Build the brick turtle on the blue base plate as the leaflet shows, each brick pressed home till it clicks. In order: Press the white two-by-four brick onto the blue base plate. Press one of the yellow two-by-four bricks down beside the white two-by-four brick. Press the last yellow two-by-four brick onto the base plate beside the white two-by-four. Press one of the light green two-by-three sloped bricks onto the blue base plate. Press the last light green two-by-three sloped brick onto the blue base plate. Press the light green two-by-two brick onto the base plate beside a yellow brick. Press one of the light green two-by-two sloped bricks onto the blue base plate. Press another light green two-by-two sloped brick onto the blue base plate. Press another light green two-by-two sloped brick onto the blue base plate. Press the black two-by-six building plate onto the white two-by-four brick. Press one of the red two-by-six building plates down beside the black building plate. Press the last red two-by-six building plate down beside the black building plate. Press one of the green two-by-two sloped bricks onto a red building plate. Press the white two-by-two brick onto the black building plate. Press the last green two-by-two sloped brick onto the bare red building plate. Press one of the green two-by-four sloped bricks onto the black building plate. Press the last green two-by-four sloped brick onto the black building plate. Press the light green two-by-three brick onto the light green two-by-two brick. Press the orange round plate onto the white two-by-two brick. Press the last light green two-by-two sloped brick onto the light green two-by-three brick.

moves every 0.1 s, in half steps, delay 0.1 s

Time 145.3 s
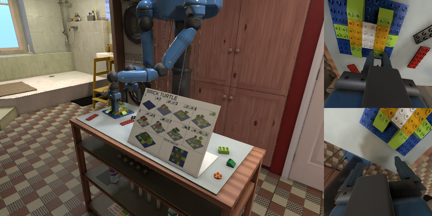C521 R444624603500600500400500502094e472579677 L421629563498600499569500428024e499562584

L502516501502500496500
L503526499504500496500
L503530499504500497500
L507536499
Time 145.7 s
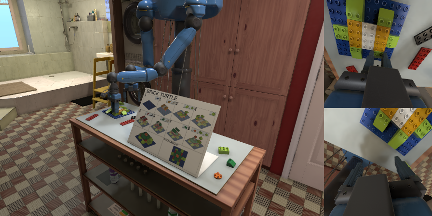C521 R445624603500600500400500502094e472579677 L421630563500600500569500428025e497561583

L507536499
hold
hold
L504520500
